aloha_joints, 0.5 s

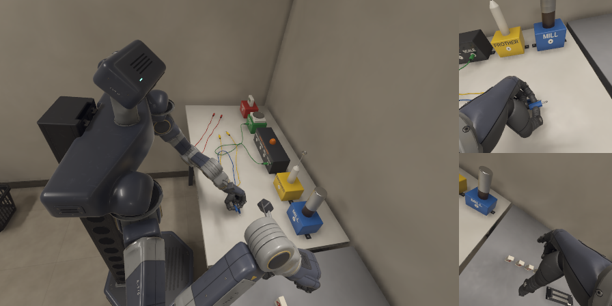R joints 73 86 -47 99 77 -99 18, 460 -373 304, 0 0 -100, 100 0 0, 72, tips 15 -12 123, 16 105 124, 6 44 74, -10 40 66, -21 39 60. L joints 21 31 -75 115 4 -96 91, 412 -20 46, 4 -42 -91, -92 -36 13, 1, tips 17 -34 106, 18 -57 108, 7 -44 65, -10 -40 58, -21 -40 52. Torso joints 573. Base. Camera 211 -555 872, 17 73 -66, 98 -11 14
[0.372, 0.537, -1.301, 2.004, 0.066, -1.678, 1.581, 0.01, 0.017, -0.034, 0.106, 0.018, -0.057, 0.108, 0.007, -0.044, 0.065, -0.010, -0.040, 0.058, -0.021, -0.040, 0.052, 1.268, 1.496, -0.820, 1.723, 1.348, -1.720, 0.321, 0.75, 0.015, -0.012, 0.123, 0.016, 0.105, 0.124, 0.006, 0.044, 0.074, -0.010, 0.040, 0.066, -0.021, 0.039, 0.060, 0.573, 0.000, 0.000, 0.000]

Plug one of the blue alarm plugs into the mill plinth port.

[-0.021, 0.751, -0.883, 1.647, 0.240, -1.861, 2.037, 0.00, 0.020, -0.045, 0.100, 0.021, -0.045, 0.101, 0.007, -0.045, 0.063, -0.010, -0.043, 0.056, -0.021, -0.041, 0.052, 1.269, 1.497, -0.818, 1.724, 1.350, -1.722, 0.322, 0.75, 0.015, -0.012, 0.123, 0.016, 0.106, 0.124, 0.006, 0.044, 0.074, -0.010, 0.040, 0.066, -0.021, 0.039, 0.060, 0.573, 0.000, 0.000, 0.000]
